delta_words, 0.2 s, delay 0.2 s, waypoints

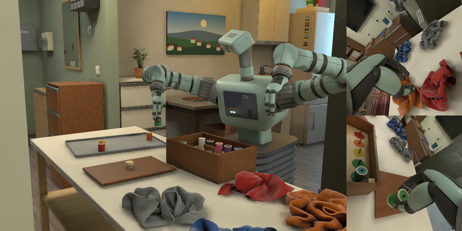R -60 260 1406, -1 100 0, -14 0 -99, 22, tips 12 21 104, 18 55 106, 3 56 105. L 315 180 1098, 0 100 0, 49 0 87, 21, tips 12 -23 104, 18 -56 105, 3 -56 105. Base. Camera 442, 0 17 98, 100 0 0

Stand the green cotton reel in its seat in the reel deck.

R right 84 down 12 near 56 ccw 14 close 15t502515496i499488496m501497499 L right 0 open 1t499500500 B500500500
